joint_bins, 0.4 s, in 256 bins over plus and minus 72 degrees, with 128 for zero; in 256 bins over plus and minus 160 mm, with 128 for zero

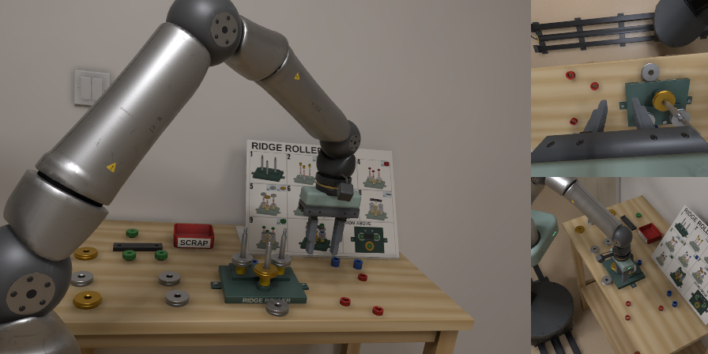R joints 14 32 0 91 0 58 -60, 580 -129 965, 0 0 -100, -72 69 0, 40. Torso joints 493. Base. Camera -213 -494 1319, 81 53 -25, 57 -81 12

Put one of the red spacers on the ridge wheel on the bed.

138 147 127 105 128 132 118 93 128 128 128 128
